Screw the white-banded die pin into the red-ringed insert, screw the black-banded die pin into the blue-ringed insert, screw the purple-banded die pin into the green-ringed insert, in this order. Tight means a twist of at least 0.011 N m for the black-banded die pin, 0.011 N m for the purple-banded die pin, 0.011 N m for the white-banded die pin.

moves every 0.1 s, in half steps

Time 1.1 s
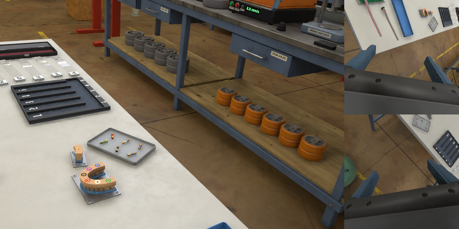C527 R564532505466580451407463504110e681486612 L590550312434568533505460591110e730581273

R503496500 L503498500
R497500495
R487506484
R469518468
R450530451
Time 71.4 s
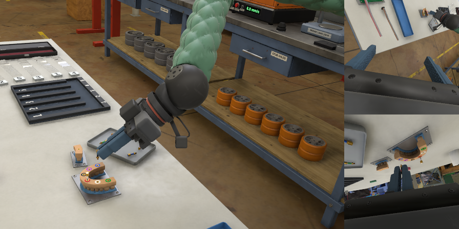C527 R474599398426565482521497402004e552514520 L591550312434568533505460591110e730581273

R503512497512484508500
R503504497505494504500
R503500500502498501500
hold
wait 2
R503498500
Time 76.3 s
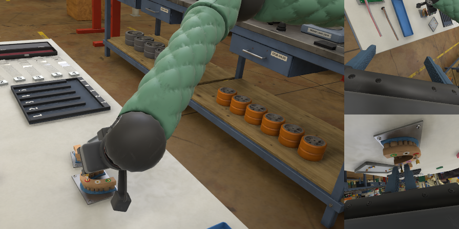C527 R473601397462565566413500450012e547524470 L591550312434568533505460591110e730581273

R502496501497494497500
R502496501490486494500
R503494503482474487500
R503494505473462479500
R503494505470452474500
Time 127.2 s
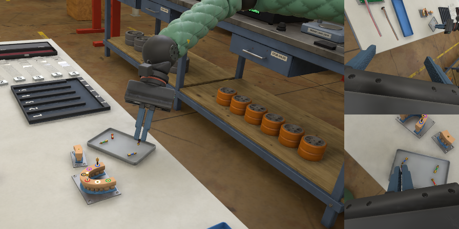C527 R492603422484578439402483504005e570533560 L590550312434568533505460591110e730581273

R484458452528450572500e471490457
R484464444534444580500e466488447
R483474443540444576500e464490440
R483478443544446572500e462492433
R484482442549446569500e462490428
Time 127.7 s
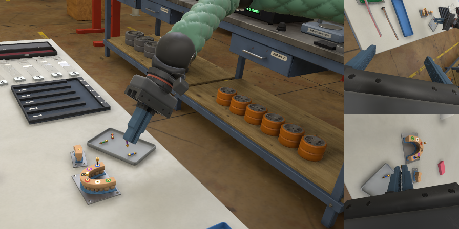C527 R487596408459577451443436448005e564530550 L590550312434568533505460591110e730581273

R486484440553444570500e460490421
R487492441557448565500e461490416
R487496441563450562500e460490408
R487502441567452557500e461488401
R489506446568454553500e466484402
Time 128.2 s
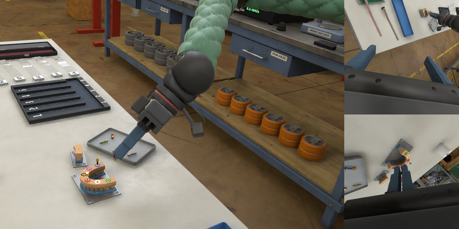C527 R483596393437570468509465407005e555526531 L590550312434568533505460591110e730581273

R494510455560462544500e470486406
R497514466549470535500e477490419
R500514482530484520500
R501514493516492509500
R501506498
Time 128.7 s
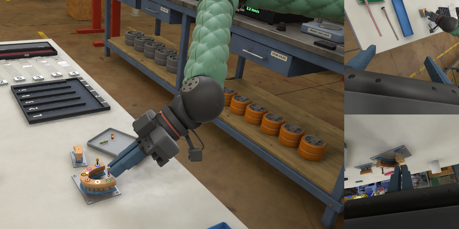C527 R481600387427564476531500405005e551523517 L590550312434568533505460591110e730581273

hold
R503498500
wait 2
R503496500
hold
R503498500502498501500
R504500498
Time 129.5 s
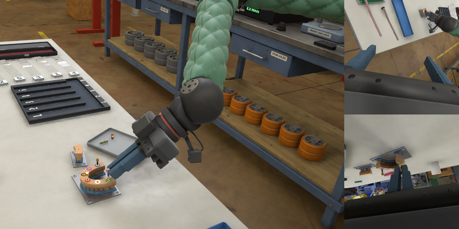C527 R481601387427565476532500405005e551524517 L590550312434568533505460591110e730581273

R504500498502498501500
R503500500
R502502501
hold
R503500500
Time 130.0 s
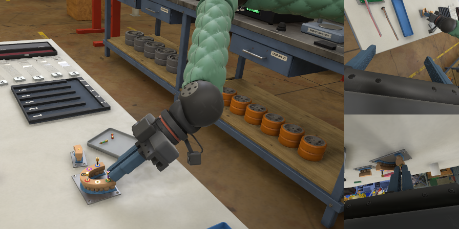C527 R481602387427564476533501405005e551524517 L590550312434568533505460591110e730581273

hold
hold
R503498500500508500500
R503498500500516500500
R504498498501524498500
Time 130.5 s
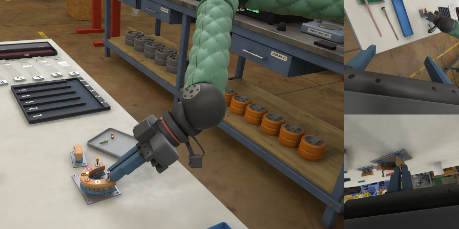C527 R481602386426564480527501404005e550524515 L591550312434568533505460591110e730581273

R503496497501532498500
R503496497500536500500
R503496497499536502500
R503496497500536500500
R501496498500538500500
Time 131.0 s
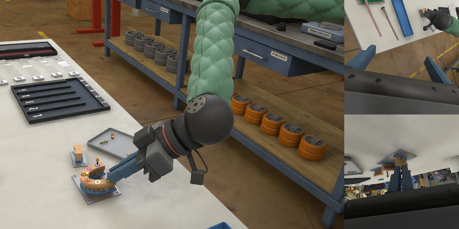C527 R481602386424565506494502400005e548525503 L590550312434568533505460591110e730581273

R503496497500538500500
R501496498500536500500e495504432
R501496498500536500500
R501496498499536502500
R501496498499536502500
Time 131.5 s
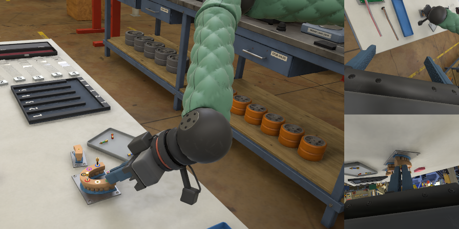C527 R481602386430564530462502407005e547526489 L590550312434568533505460591110e730581273

R501496498500536500500
R501496498500536500500
R501496498499536502500
R501496498499536502500
R501496498500536500500
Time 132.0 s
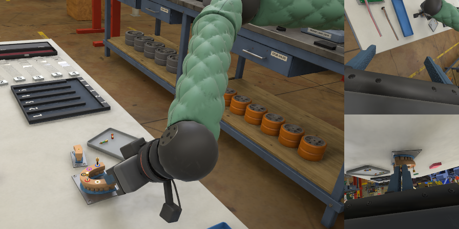C527 R481602385443565551434501425005e547528476 L590550312434568533505460591110e730581273

R501496498500536500500
R501496498500536500500
R501496498499530502500
R501496498499520502500
R503496500500510500500
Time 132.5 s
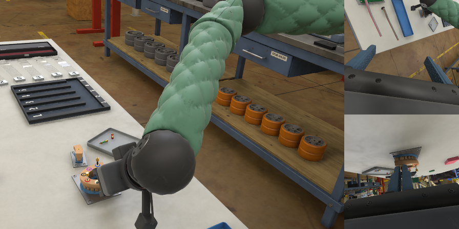C527 R481602385458565564417501444005e548532466 L590550312434568533505460591110e730581273

hold
R503496500
hold
hold
R503494500
R503492500
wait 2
R503492500499500502510
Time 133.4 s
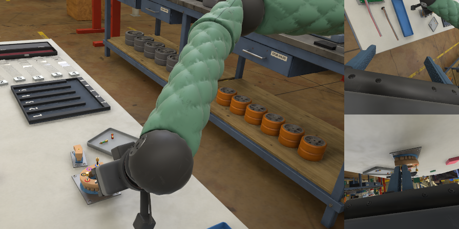C527 R481602385459565564417502444005e548532465 L590550312434568533505460591110e730581273

R503492500499500502508
hold
hold
R502498501500498500500
R502496501495490496500
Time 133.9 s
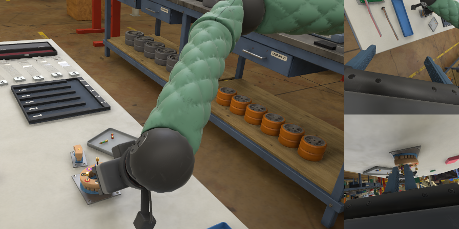C527 R481602385458565563417501444013e548532466 L591550312434568533505460591110e730581273

R502494501488482490500
R502494504479468482500
R503494505471456475500
R502494507472448471500
R500494503473440467500
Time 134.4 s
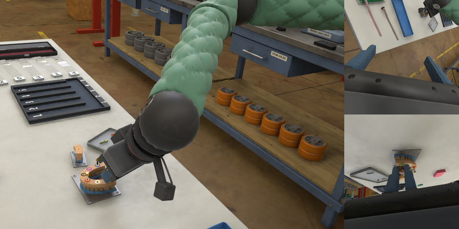C527 R481601386455582537438501421013e547530484 L591549312434568533505460591110e730581273

R500498500479430463500
R502498501483424462500e503504555
R502498501490418462500
R502496501494414464500e501502517
R502498501500412463500
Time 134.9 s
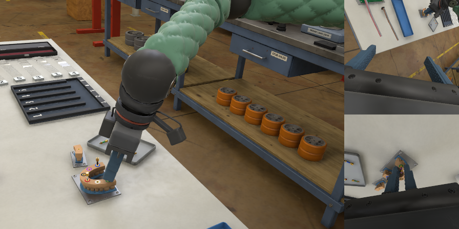C527 R481602386474597501503502400013e548529500 L590550312434568533505460591110e730581273

R500496500505410467500 L504498498
R501498498509410471497
R503500500512414476500
R503498500510434485497
R503496500505466494497
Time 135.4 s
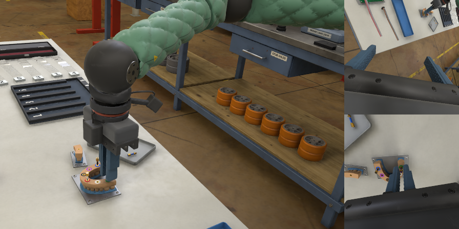C527 R480602386499600499569500428009e547531495 L590550312434568534505460591110e730581273

L503496503
R503494503502500501497
hold
R503494500
R503494500500500500506 L503496500
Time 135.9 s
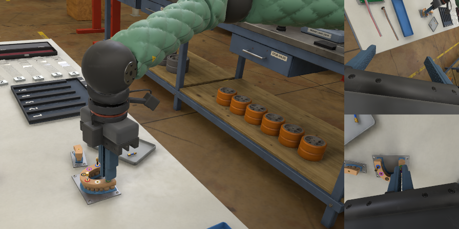C527 R480602386500600500572500431004e547531495 L590550312434568533505460591110e730581273

hold
hold
R503494500500546500500
R503494500500592500500e500502479
R503494500500616500500
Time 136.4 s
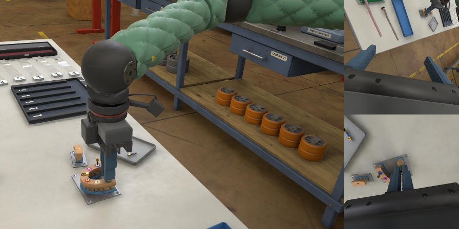C527 R480602386500600500539500408005e547531494 L590550312434568533505460591110e730581273

R504494501500616500500
R504494501500618500500
R503494500500618500500e498504477 Le490504502
R503494500500618500500
R503494500500618500500
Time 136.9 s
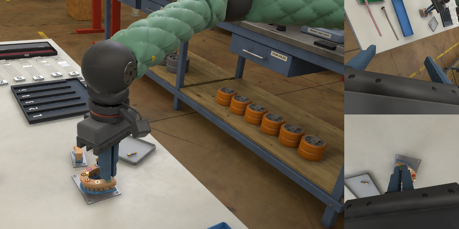C527 R480602386500600500440500420005e547530494 L590550312434568533505460591110e730581273

R504494501500616500500
R504494501500620500500e498502477
R503494500500618500500
R503494500500616500500
R503494500500618500500
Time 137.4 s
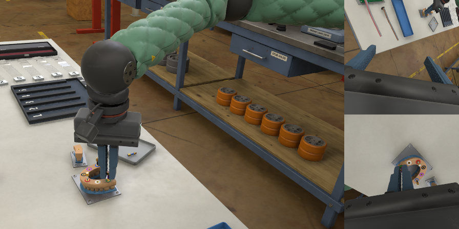C527 R480602386500600500401500513005e547529494 L590550312434568533505460591110e730581273

R502494501500618500500
R503494503500616500500e498502477 Le492506503
R504494501500618500500
R503494500502618501500
R503494500500618500500
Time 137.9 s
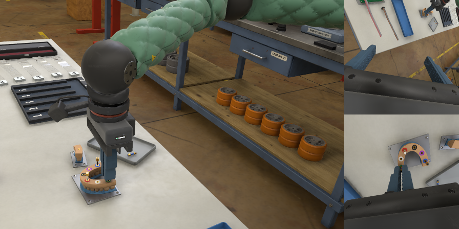C527 R480602386500600500462500592005e547529494 L590550312434568533505460591110e730581273

R503494500500616500500
R502494501500616500500e497500476
R503494500500616500500
R503494500500616500500
R503494500500616500500
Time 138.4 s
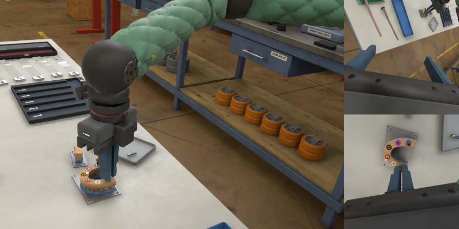C527 R480602386500600499560501580005e547528494 L590550312434568533505460591110e730581273

R503494503501602498510
R503494503500524500508
R503494500500440500500e498506477
R503496500500392500500
R503496500502384501500
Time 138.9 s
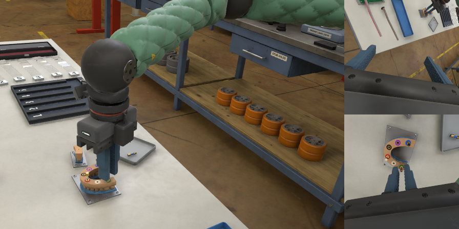C527 R480602386500600500543500590013e547528494 L590550312434568533505460591110e730581273

R503498500502384501500
R503496500500382500500e498506477
R503496500500382500500
R502494501499382502500
R504496501500382500500
